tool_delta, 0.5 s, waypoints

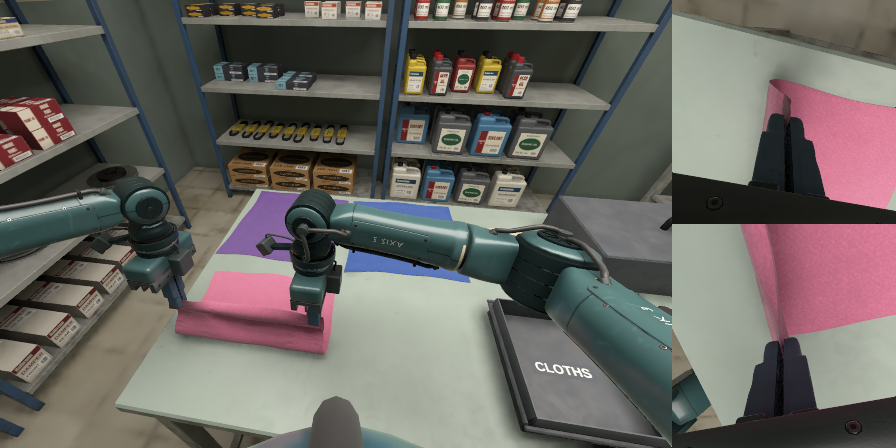R -38 457 288, -2 99 -14, 15 14 98, 3. L -299 456 325, -3 99 -14, 16 14 98, 3. Base. Head 0 40. Camera 547, 0 64 77, 100 0 0

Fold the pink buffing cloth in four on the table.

R500575522510500500501 L502574524510501500501 B500500500 E500500
